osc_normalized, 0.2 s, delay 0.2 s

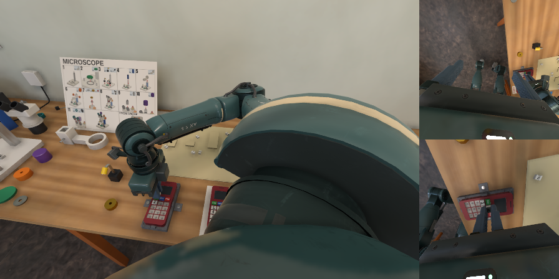R 339 -204 845, 0 0 -100, 48 -88 0, 9. L 471 96 1120, 0 0 -100, 0 -100 0, 110. Base. Head -57 43. Camera 74 -69 1286, 40 -61 -68, -84 -55 0

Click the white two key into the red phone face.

[-0.006, 0.006, -0.009, 0.004, 0.013, -0.004, 0.87, 0.000, 0.000, 0.000, 0.000, 0.000, 0.000, -1.00, 0.000, 0.000, 0.000, 0.000, 0.000]
